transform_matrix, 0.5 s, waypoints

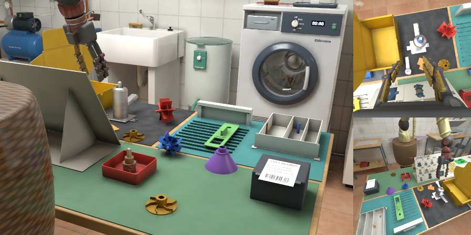R 735 29 189, 32 -11 -94, -33 -94 0, 66. Base. Camera -450 -507 491, 92 19 -34, 21 -98 2
matrix: 0.888 -0.329 0.320 0.735 -0.311 -0.944 -0.108 0.029 0.338 -0.003 -0.941 0.189; gripper: 0.066
base: 0.000 0.000 0.000

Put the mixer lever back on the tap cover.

matrix: 0.912 -0.287 0.293 0.679 -0.276 -0.958 -0.079 0.078 0.303 -0.008 -0.953 0.128
